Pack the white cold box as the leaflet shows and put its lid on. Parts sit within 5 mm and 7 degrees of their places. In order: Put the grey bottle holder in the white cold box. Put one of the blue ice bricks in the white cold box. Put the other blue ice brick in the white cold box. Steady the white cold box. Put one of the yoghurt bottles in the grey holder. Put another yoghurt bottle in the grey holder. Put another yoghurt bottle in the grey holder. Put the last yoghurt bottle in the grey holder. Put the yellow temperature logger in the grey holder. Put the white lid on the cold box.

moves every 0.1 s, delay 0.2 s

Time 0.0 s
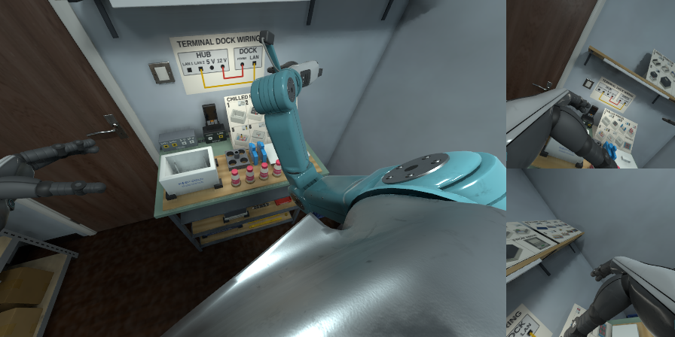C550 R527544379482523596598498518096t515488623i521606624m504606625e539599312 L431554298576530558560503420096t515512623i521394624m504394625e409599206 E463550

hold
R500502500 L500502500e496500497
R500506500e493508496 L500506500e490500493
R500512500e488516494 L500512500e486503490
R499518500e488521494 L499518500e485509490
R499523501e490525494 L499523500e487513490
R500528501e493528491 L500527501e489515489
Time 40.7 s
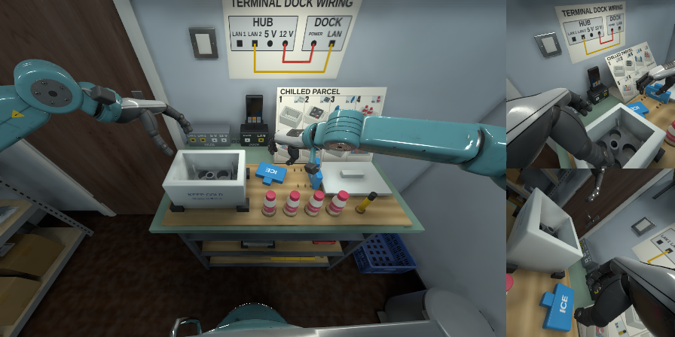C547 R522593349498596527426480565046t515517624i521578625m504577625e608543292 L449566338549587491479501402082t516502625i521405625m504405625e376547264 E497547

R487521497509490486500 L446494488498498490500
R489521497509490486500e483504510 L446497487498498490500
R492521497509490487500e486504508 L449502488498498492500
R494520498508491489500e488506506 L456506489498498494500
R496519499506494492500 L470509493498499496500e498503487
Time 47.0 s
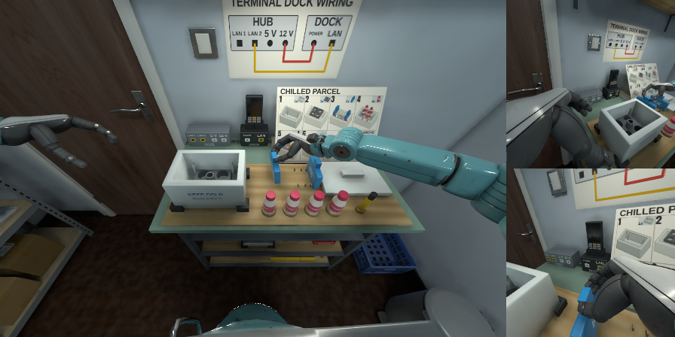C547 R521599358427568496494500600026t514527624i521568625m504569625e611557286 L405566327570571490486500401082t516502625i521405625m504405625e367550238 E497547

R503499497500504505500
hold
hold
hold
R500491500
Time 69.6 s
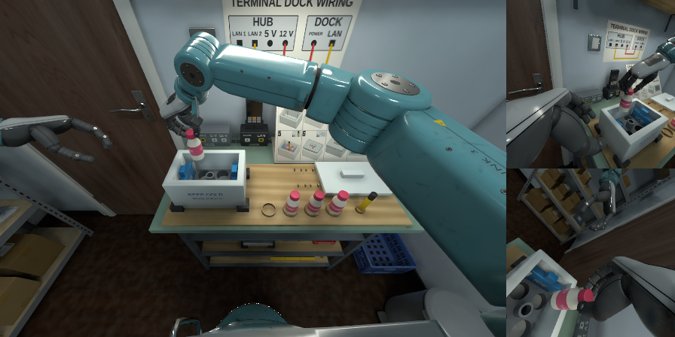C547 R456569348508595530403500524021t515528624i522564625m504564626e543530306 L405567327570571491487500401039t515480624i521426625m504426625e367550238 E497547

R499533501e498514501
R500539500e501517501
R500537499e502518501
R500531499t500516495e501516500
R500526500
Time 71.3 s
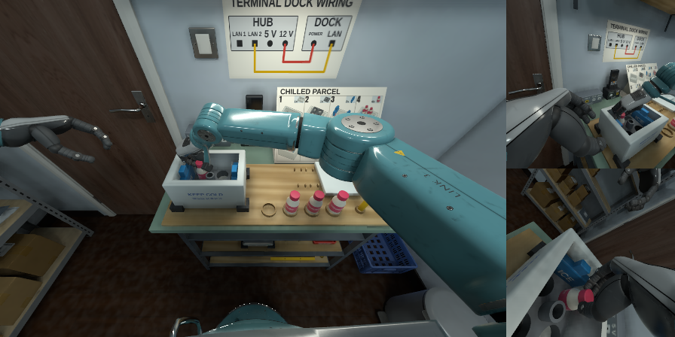C547 R455599348508595529403501524022t514527624i521564625m504564626e542546306 L405567327570571491487500401039t515480624i521426625m504426625e367550238 E497547

R500498500t500499500i500501500m500501500
R503490499t500499500i500502500m500502500
R508482497500501500500t500498500i500502500m500503500
R522477492500503500500t500495500i500506500m500507500
R535477487500504500500e539482507
R544482484500505500500t501497500i500504500e549484504
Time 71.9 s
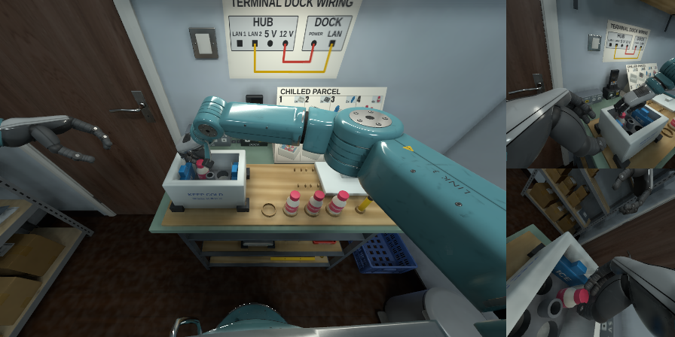C547 R458594347509595529403501525028t514525624i522567625m504568626e545544306 L405567327570571491487500401039t515480624i521426625m504426625e367550238 E497547

R548488482500505500500i500502500e550489501
R549493480500505500500e550493497
R550497480499506500500e548496494
R551499480499506500500e548497490
R551502480499505500500
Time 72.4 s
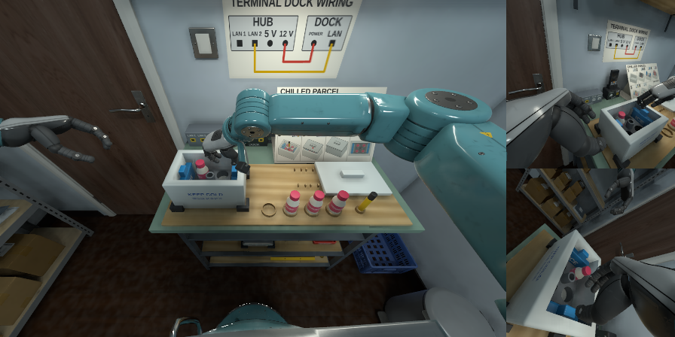C547 R482586338511595530406500533037t515521624i522572625m504573626e569537308 L405567327570571491487500401039t515480624i521426625m504426625e367550238 E497547

R550504480499505500500
R550506480499506499500
R550507481499506499500
R549509481499505499500
R546512482500505499500e540504471
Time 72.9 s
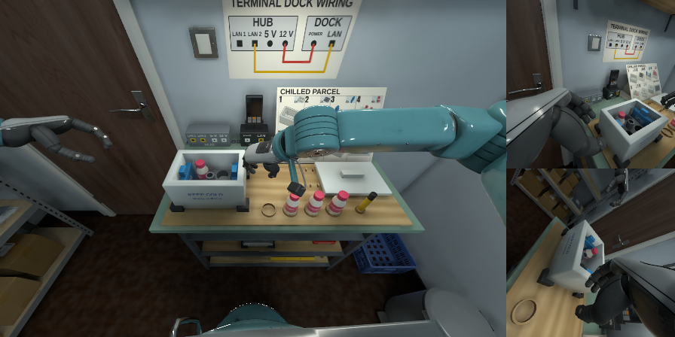C547 R509587327513595528410500543037t515521624i522573625m504573626e595538300 L405567327570571491487500401039t515480624i521426625m504426625e367550238 E497547

R541513484500505500500e536503470
R530513489
R518513493
R508509497
R503504499
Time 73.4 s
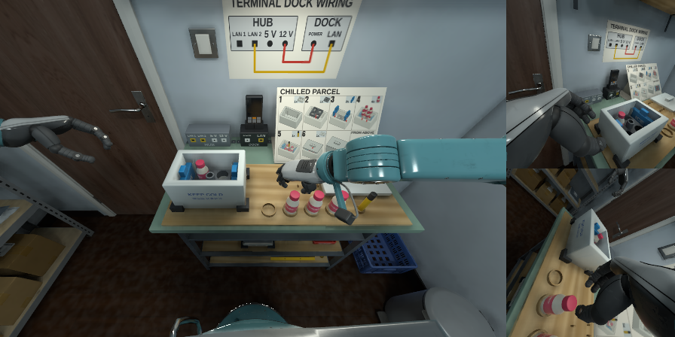C547 R530594320514595527413499549037t515521624i522573625m504573626e615541285 L405567327570571491487500401039t515480624i521426625m504426625e367550238 E497547

hold
hold
hold
R500510501500501499500t500498500i500502500m500502499
R500519502
R499520502m500502500
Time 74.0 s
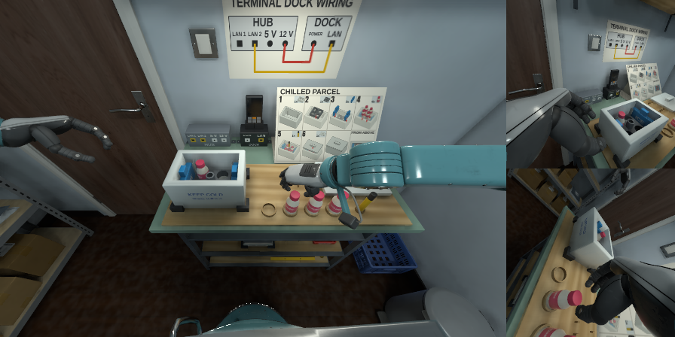C547 R531596319515595527413500549037t515521624i522573625m504573626e617542283 L405567327570571491487500401039t515480624i521426625m504426625e367550238 E497547

R499516501
R500510500
hold
hold
hold
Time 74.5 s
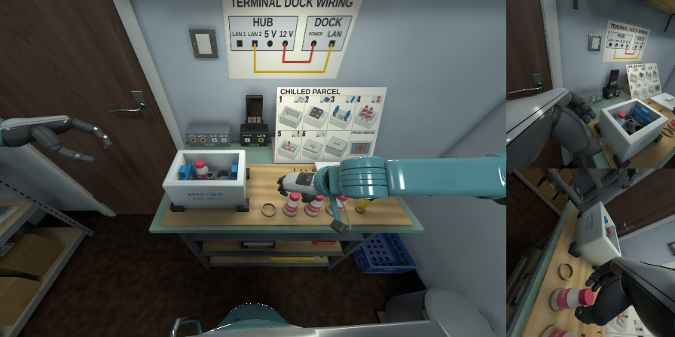C547 R531604320516595527413501550041t515519624i522574625m504575625e616546284 L405567327570571491487500401039t515480624i521426625m504426625e367550238 E497547

Rt500506500i500495500m500494500
Rt500511500i500489500m500488500
Rt500511500i500489500m500488500
Rt500502500i499499500m500499500
Rt501506499i499498499m501500499
Rt501513496i499494498m501498498
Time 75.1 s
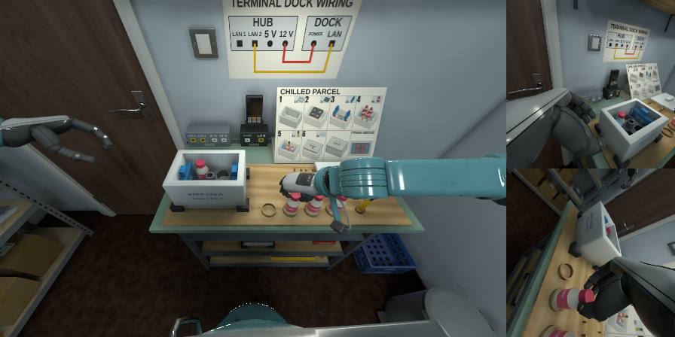C547 R531604320516595527413500550023t515527625i522566626m504565626e616546284 L405567327570571491487500401039t515480624i521426625m504426625e367550238 E497547

Rt501514495i500491497m500495497
Rt501515496i500489497m500493498
R500495500t501514496
R500486500
R497474502500499500500
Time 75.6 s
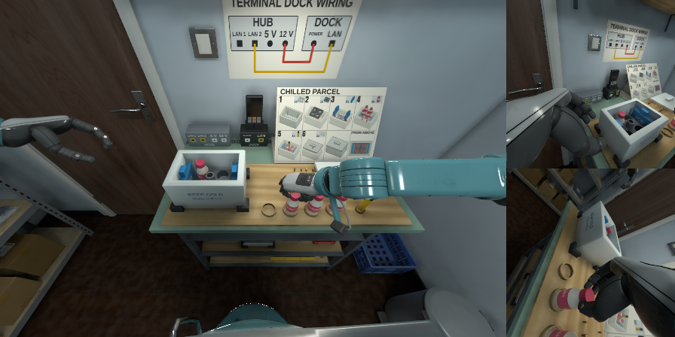C547 R531604320516595527413500550021t515530624i521566625m504566625e616546284 L405567327570571491487500401039t515480624i521426625m504426625e367550238 E497547

R492462504500498500500
R484456508500496500500e490474512
R476456512500495500500e481472518
R468459516500495500500
R463463518500494500500
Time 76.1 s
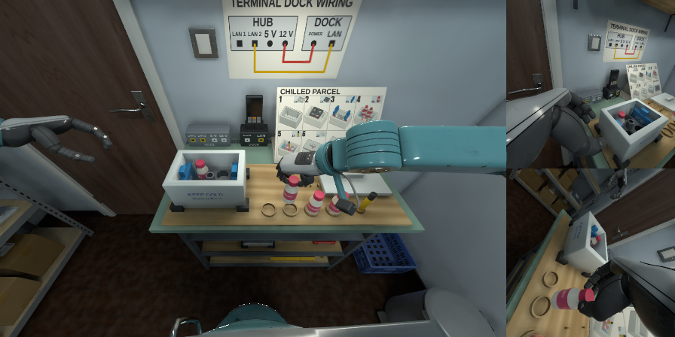C547 R527586322515595528411500546021t515529624i522565625m504566625e614538286 L405567327570571491487500401039t515480624i521426625m504426625e367550238 E497547

R460468519500494500500
R458472521500495500500
R455476522500495500500
R454480522501494501500
R453484523501494501500e456491514
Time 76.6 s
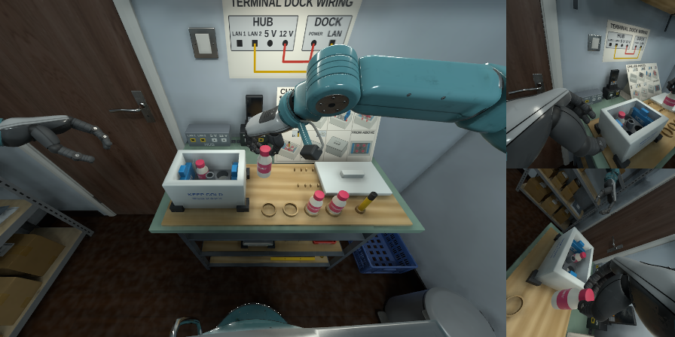C547 R506569332512595528407501537021t515529624i522565625m504566625e596527298 L405567327570571491487500401039t515480624i521426625m504426625e367550238 E497547

R453489524501494500500
R455496523501495500500
R459504520501495501500
R469510516501496501500
R481515510
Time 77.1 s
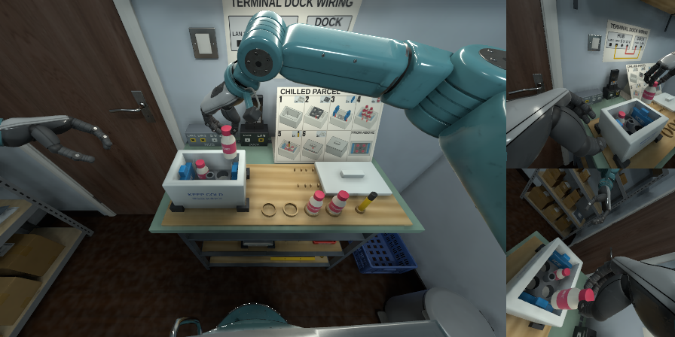C547 R481563344509595529404501527021t515529624i522565625m504566625e571524306 L405567327570571491487500401039t515480624i521426625m504426625e367550238 E497547

R491515505
R497509502
R499505501
R500502500500499500500
hold
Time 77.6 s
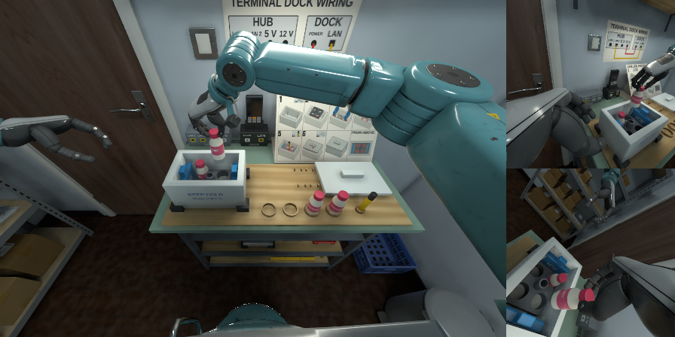C547 R473569348508595530403500524021t515529624i522565625m504566625e561528307 L405567327570571491487500401039t515480624i521426625m504426625e367550238 E497547

hold
R500510499
R500521499501500501500e503508501
R500532500e504513501
R501538500
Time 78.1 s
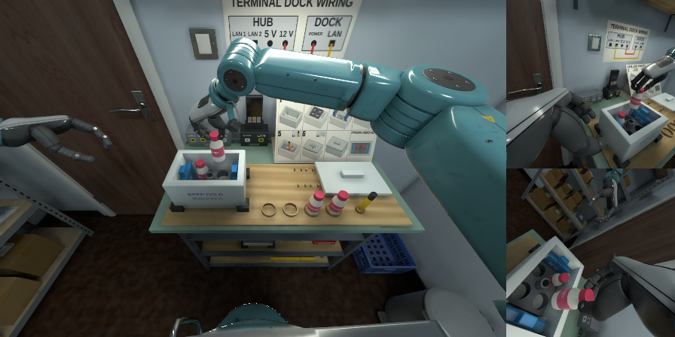C547 R473572348508595530403500524021t515529624i522565625m504566625e561530308 L405567327570571491487500401039t515480624i521426625m504426625e367550238 E497547

R500537500
R500532500
R500525499
R500521499
R500519500
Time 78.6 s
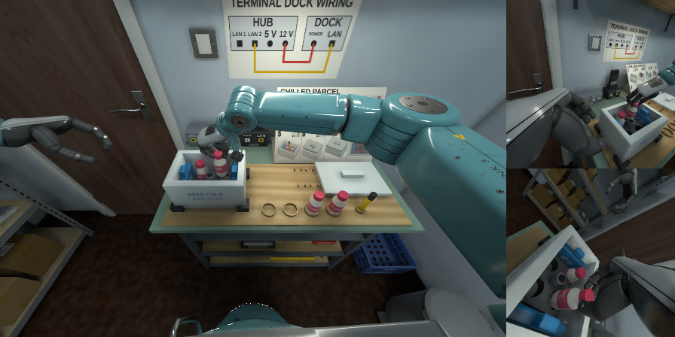C547 R473591348507595531403500524021t515529624i522565625m504566625e562539308 L405567327570571491487500401039t515480624i521426625m504426625e367550238 E497547

R500519500
R500513500
R500505500
hold
hold
